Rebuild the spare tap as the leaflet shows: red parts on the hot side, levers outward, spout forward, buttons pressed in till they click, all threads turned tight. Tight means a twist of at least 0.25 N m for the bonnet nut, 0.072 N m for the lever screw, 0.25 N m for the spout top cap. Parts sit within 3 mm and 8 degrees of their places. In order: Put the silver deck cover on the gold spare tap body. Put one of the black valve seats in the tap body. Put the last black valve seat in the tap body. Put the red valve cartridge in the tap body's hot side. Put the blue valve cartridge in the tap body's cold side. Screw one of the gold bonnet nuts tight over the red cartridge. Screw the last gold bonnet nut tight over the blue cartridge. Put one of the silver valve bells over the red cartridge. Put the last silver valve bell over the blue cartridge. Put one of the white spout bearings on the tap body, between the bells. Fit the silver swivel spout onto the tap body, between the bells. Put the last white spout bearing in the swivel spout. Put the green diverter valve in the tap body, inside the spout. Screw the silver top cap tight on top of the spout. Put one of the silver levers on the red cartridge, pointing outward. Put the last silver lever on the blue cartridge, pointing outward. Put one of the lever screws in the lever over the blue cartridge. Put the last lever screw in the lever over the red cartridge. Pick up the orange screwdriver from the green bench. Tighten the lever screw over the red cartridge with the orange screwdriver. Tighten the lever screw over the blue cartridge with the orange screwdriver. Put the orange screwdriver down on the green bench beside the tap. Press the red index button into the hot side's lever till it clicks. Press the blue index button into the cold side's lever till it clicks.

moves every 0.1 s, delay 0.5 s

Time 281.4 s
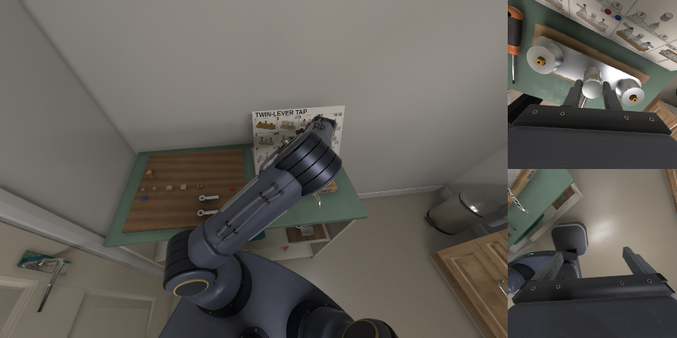C552 R616577274500600500590500457110e572534211 L554653367500600500591500542037e522562302 E525552

L499500500500556500500
L499500500500555500500
L499500500500555500500e489498511
L499500499500554499500
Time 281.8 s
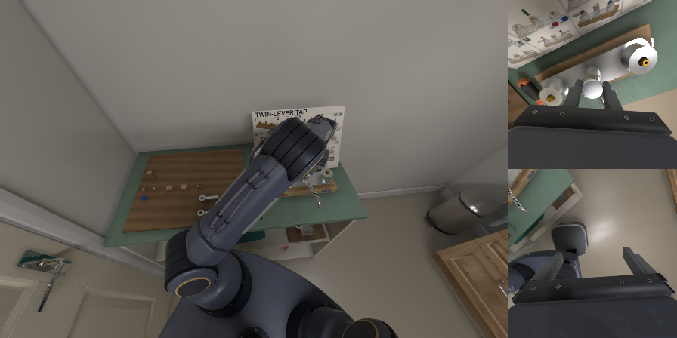C552 R616577274500600500590500457110e572534211 L554653367500600500588500453037e516559308 E525552

L499500499500555499500
L499500499501555500500
L499500499501555500500
L499500499500556500500e489502511
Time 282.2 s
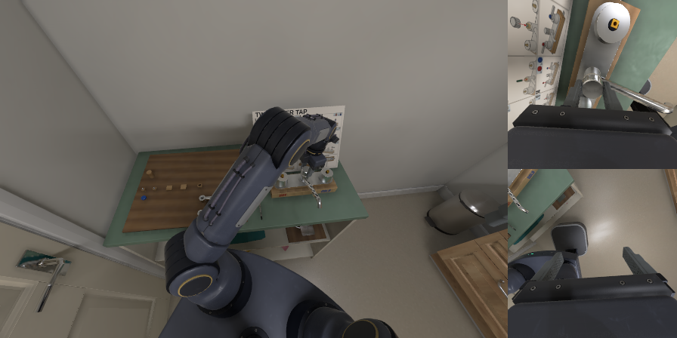C552 R616577274500600500590500457110e572534211 L554653367500600500524500403037e510557313 E525552

L499500499500555500500
L499500499500556500500
L499500499500543500500
L499500499500530500500
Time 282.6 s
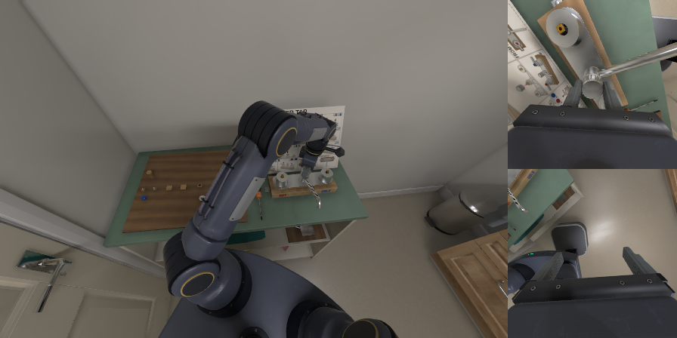C552 R616577274500600500590500457110e572534211 L554653367500600500455500411037e505557318 E525552

L499500499500516499500
hold
hold
L499499499500501500512
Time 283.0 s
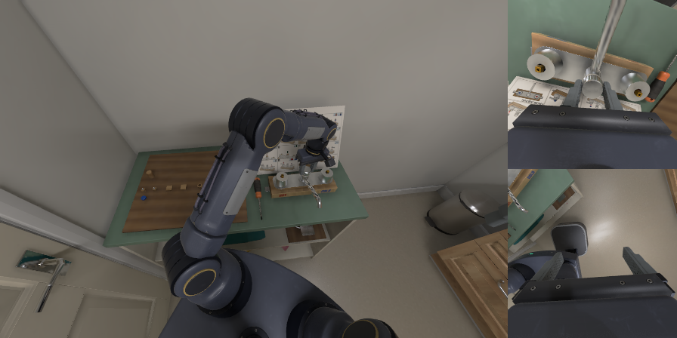C552 R616577274500600500590500457110e572534211 L554653367500600500404500471038e500558323 E525552

hold
hold
hold
hold
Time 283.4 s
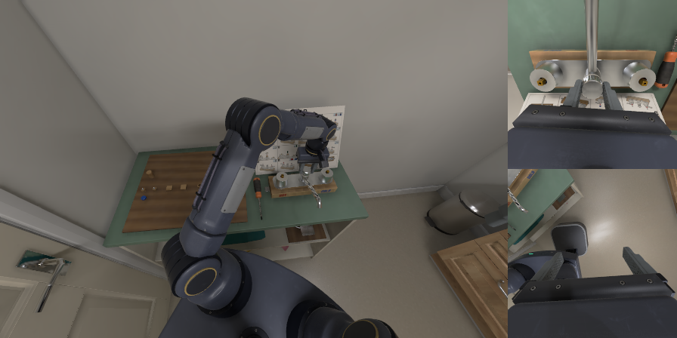C552 R616577274500600500590500457110e572534211 L554653367500600500400500498037e498558325 E525552

L499493500
L498485500
L494478498500498500500
L487475495500495500500
L473482491500490500500
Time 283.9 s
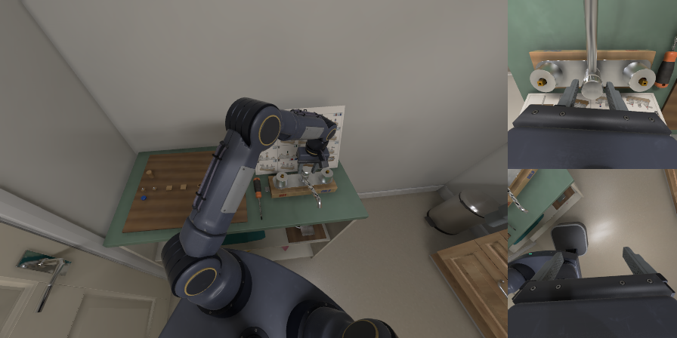C552 R616577274500600500590500457110e572534211 L554653366500600500400500499049e498558325 E525552

L459491487500486500495e474476484
L450500483500483500500
L448505482500481500500
L448509482500479500500
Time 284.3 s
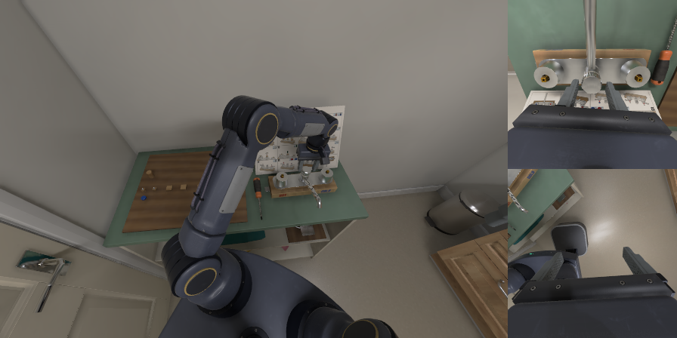C552 R616577274500600500590500457110e572534211 L554648366500600500400500498049e496556323 E525552

L447511482500477500500
L448510483500477500500
L448510483499476501500
L448511482499476501500
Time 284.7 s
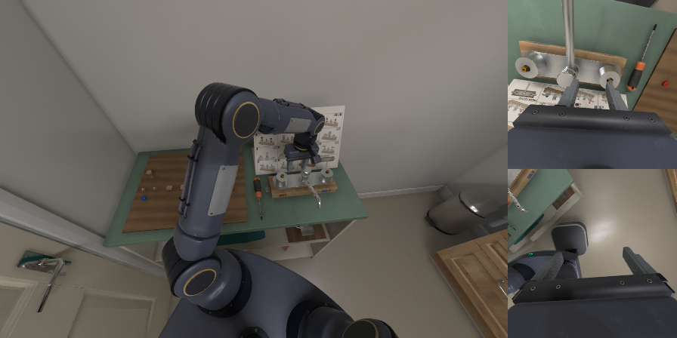C552 R616577274500600500590500457110e572534211 L538644361500600500402501479049e486546317 E525552

L449511482500475500500
L448511482500475500500
L448511483500475500500e480495486
L448511483500476501500
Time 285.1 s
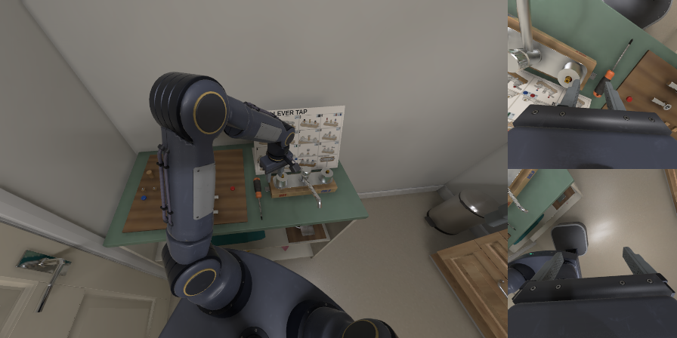C552 R616577274500600500590500457110e572534211 L519647355501600501413501452044e473539311 E525552

L449511482499476501500
L449511482499477500500
L448511482500478500500
L449511482500480501500
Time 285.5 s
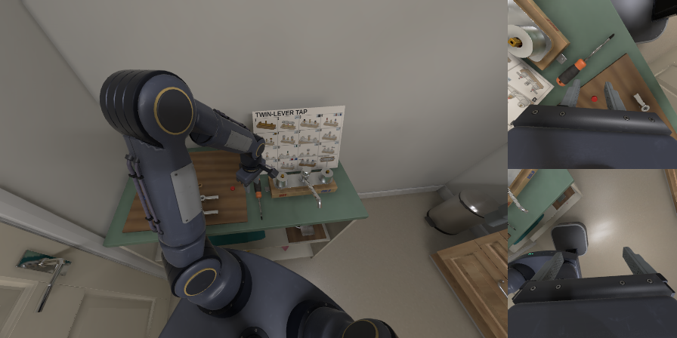C552 R616577274500600500590500457110e572534211 L494653347501600501440501420044e462536305 E525552

L450513482500481501500
L454514484500484501500
L460515487500487500500
L474516492500492500500
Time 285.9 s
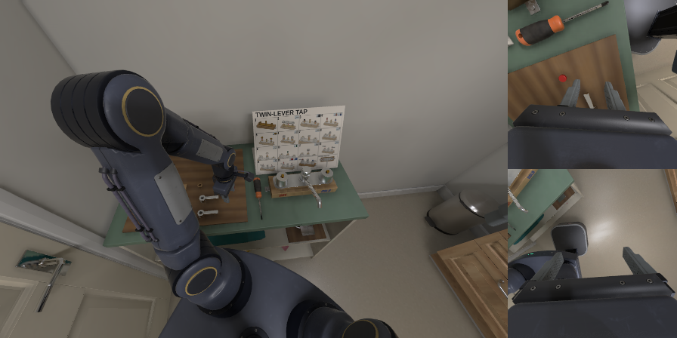C552 R616577274500600500590500457110e572534212 L475657340500600500468500405044e453535300 E525552

L488516496500496501500
L496511498
L499505499
L500502500
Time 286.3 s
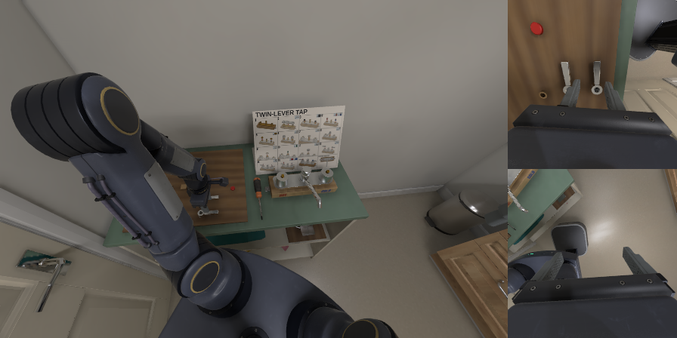C552 R616577274500600500590500457110e572534212 L453663333500600500498500400044e446535298 E525552

hold
hold
hold
L499499499
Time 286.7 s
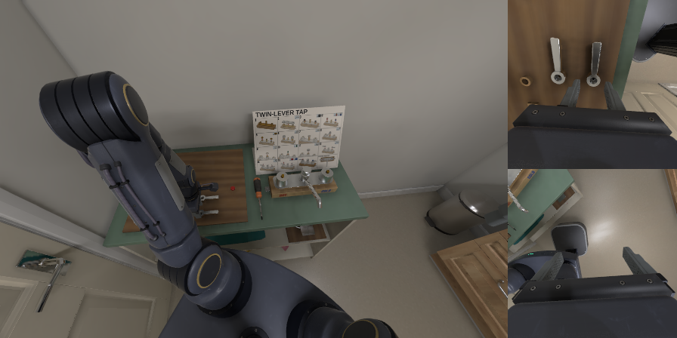C552 R616577274500600500590500457110e573534211 L444670330500600500508500400044e446537304 E525552

L499499499500499500500
L501503498
L502508498
L502511498
L501513498
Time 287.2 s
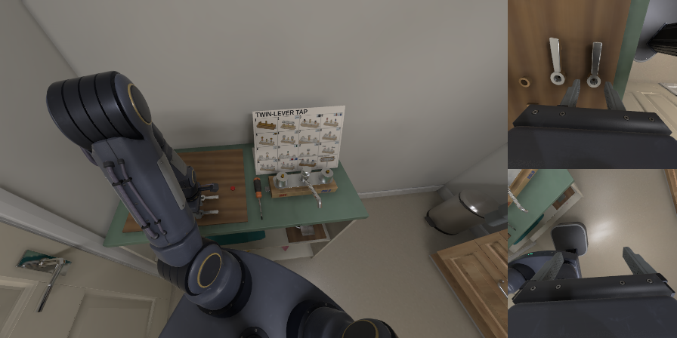C552 R616577274500600500590500457110e572534211 L444671330500600500508500400044e447538305 E525552

L501512499
L500510499
L500506499
hold
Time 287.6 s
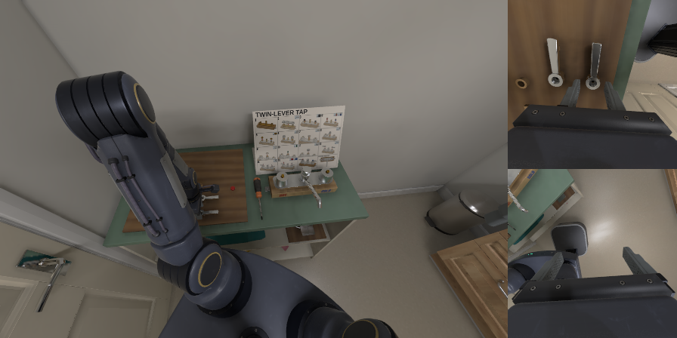C552 R616577274500600500590500457110e572534212 L444673330500600500509500400044e447539308 E525552

hold
L500499499500500500460
L500499499500500500460
L500500499500500500460
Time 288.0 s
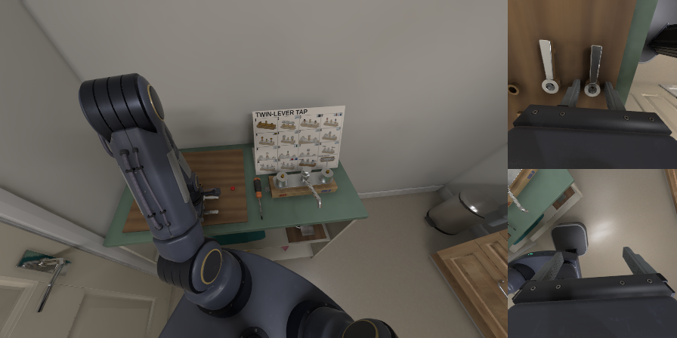C552 R616577274500600500590500457110e572534211 L444678330500600500509500400044e447542314 E525552

hold
hold
L499499499500500500469
hold
hold
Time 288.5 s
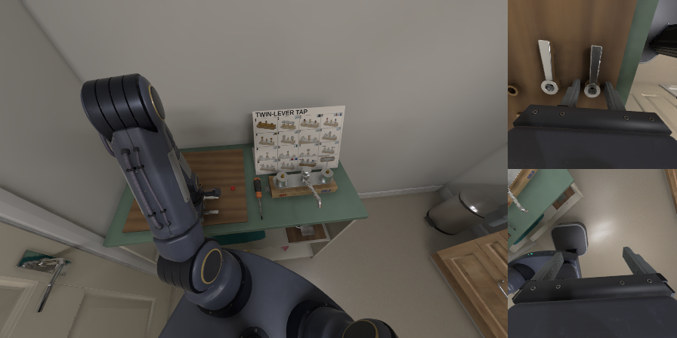C552 R616577274500600500590500457110e572534211 L445678330500600500509500400044e447542315 E525552

hold
hold
hold
hold
hold
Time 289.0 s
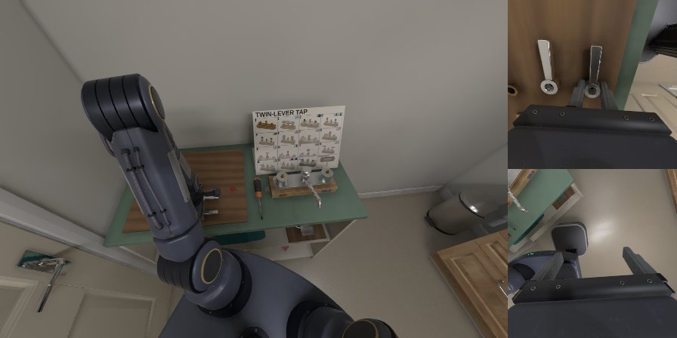C552 R616577274500600500590500457110e572534211 L445678330500600500509500400026e447543315 E525552

L501500499
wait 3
L500492499
L501485500500499500500
L507482503500493500500
L515482506500485500500
L525483510500477500500e523491488
L531485512500472500500e529493492
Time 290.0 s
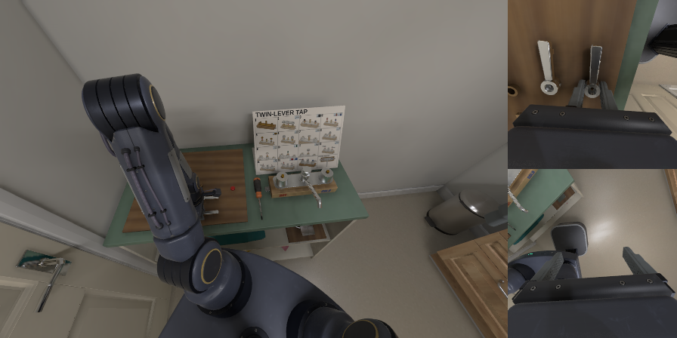C552 R616577274500600500590500457110e572534211 L445678330500600500509500400026e448543315 E525552

L533487513500469500500e530495494
L532489512500469499500e529497495
L529491511500469499500
L528491511501468499500
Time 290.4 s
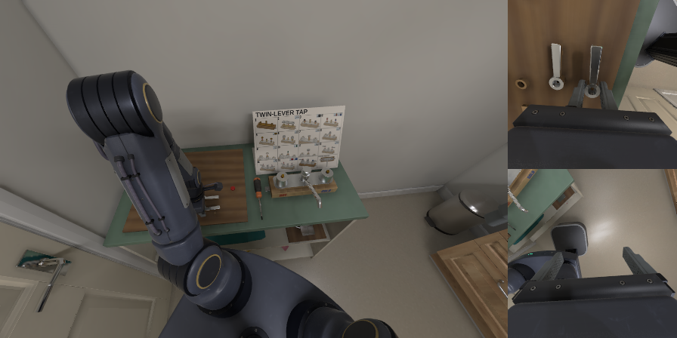C552 R616577274500600500590500457110e573534212 L448671331500600500520500402026e451538308 E525552

L527492511501469500500
L527492510500469500500
L526492510500469499500
L524492510500469499500
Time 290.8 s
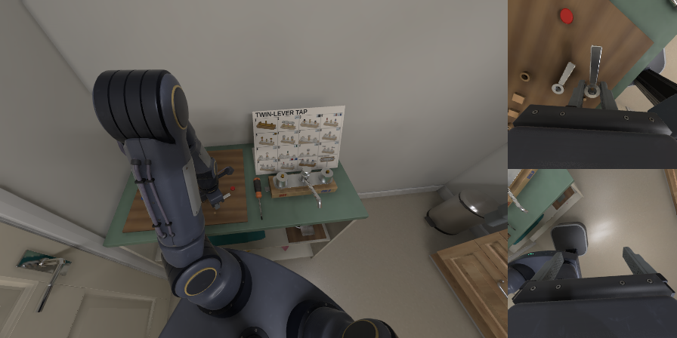C552 R616577274500600500590500457110e572534211 L462666336500600499560500420026e463536305 E525552

L524493509500469500500
L525493509500469500500
L525492510500468499500e533509490
L524492510500469499500e532510490
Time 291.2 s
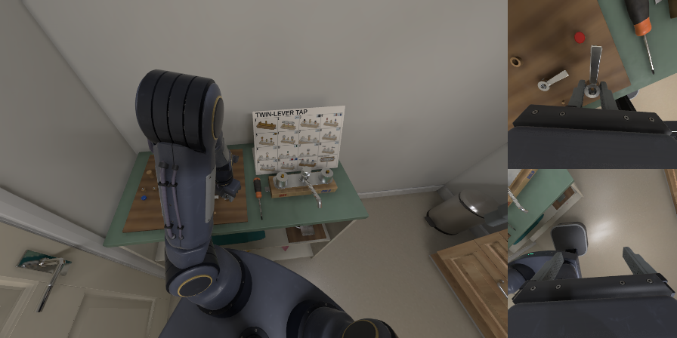C552 R616577274500600500590500457110e572534211 L474663341500600500590500456026e477536302 E525552

L524493509500469500500
L524493510500469500500
L524492510501469500500
L525492510501469500500
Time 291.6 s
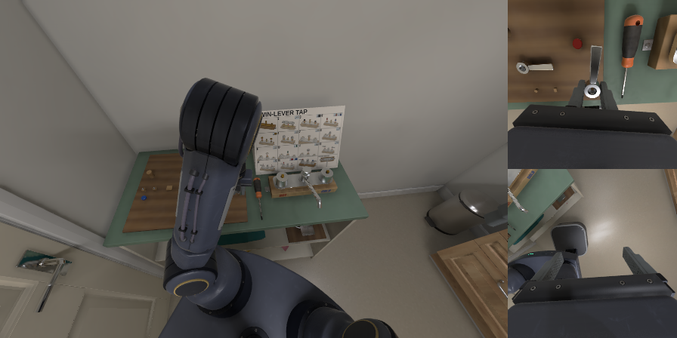C552 R616577274500600500590500457110e572534211 L485660346500600500600500502026e490538299 E525552

L526492510500468499500
L527492511500469499500
L527492512500469500500
L528492511500469500500e525521494
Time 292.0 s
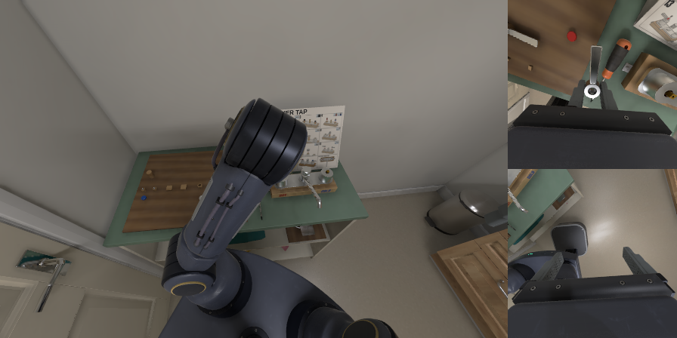C552 R616577274500600500590500457110e572534211 L496656350500600500588500547026e503543295 E525552

L531492512500468499500e524522496
L533493513500469499500
L531495513500473500500
L527498511500477500500
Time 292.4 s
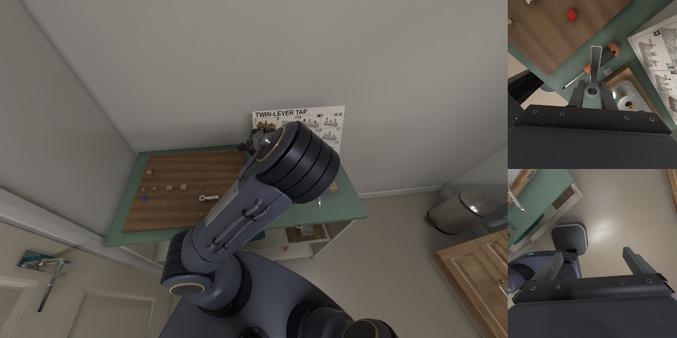C552 R616577274500600500590500457110e572534211 L507653355500600500557500582026e514550291 E525552

L517504507501485499500
L508508504501492499500
L502507502
L500504500
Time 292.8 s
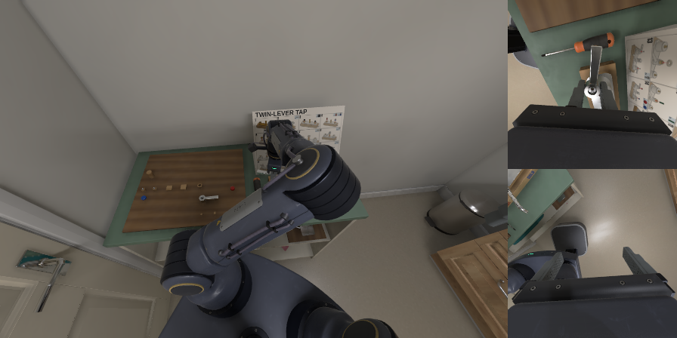C552 R616577274500600500590500457110e572534211 L521650360500600500515500599026e524559289 E525552

L499501499500500500500
hold
hold
hold
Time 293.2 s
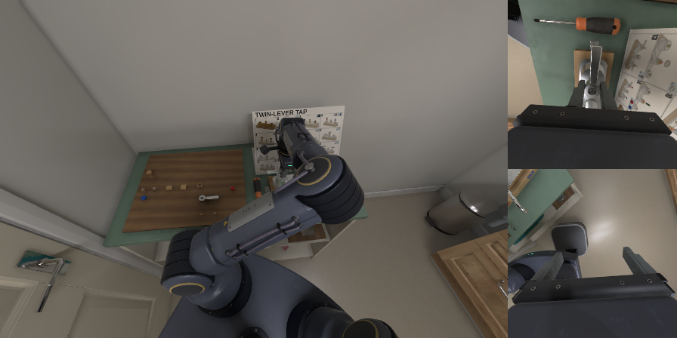C552 R616577274500600500590500457110e572534211 L529651364500600500490500600026e529565290 E525552

hold
L498500500
hold
hold
L498499499
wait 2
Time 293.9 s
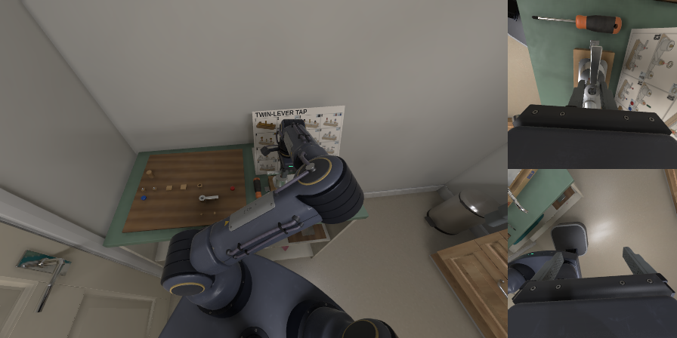C552 R616577274500600500590500457110e572534211 L530653364500600500490500599026e529566291 E525552

L498502498506500495500
L497504497510500491500
L497504497508500494500
L499503499503500498500
L502502501e504505500
L503500502
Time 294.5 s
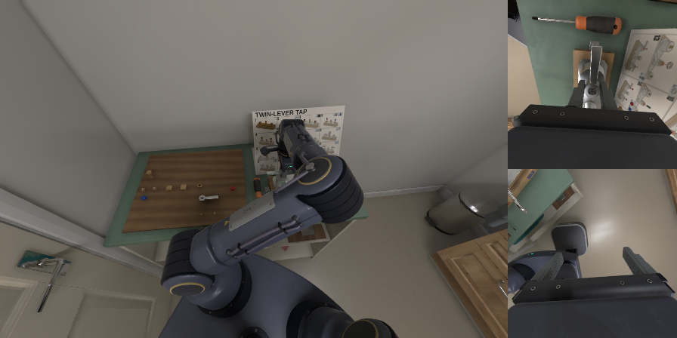C552 R616577274500600500590500457110e572534211 L529653364501600501490499599026e529565291 E525552

L501501503
L500501504
hold
L501500501
